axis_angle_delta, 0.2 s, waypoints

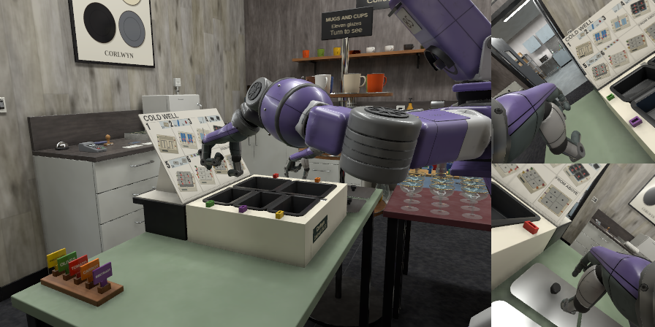R 696 -279 86, 17 3 -98, 97 15 17, 32, tips 15 14 124, 15 79 126, 7 44 74, -10 40 66. L 581 355 242, 17 2 -99, -98 -9 -17, 29, tips 16 -16 107, 16 -78 107, 6 -43 74, -10 -40 66. Base. Camera 69 989 426, 56 -81 -19, -83 -56 -2

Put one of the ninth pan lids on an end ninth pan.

right position: 1.4 1.6 -1.7; rotation: 0.00 0.00 1.00 1.5; thumb: 0.0 0.0 0.0; index: 0.0 0.0 0.0; middle: 0.0 0.0 0.0; ring: 0.0 0.0 0.0
left position: 0.0 0.0 0.0; rotation: -0.92 -0.01 -0.38 0.1; thumb: 0.0 0.1 0.0; index: 0.0 0.0 0.0; middle: 0.0 0.0 -0.1; ring: 0.0 0.0 0.0
base: 0.0 0.0 0.0
